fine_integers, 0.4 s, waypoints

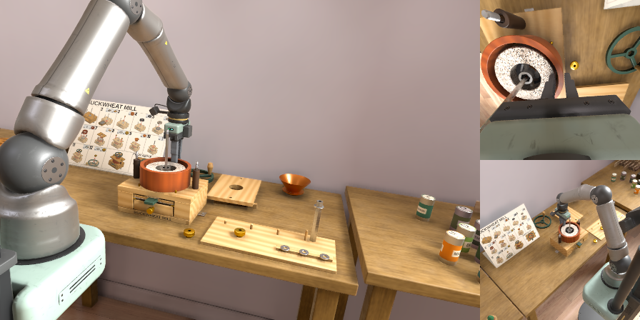R 551 -82 149, -1 0 -100, 100 -2 -1, 18. Base. Camera -475 -470 499, 94 16 -30, 20 -98 10
55114,-8218,14938,-22328,-21978,131,1771,0,0,0

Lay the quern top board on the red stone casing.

56198,-11440,18768,-22293,-22038,120,5771,0,-1,0
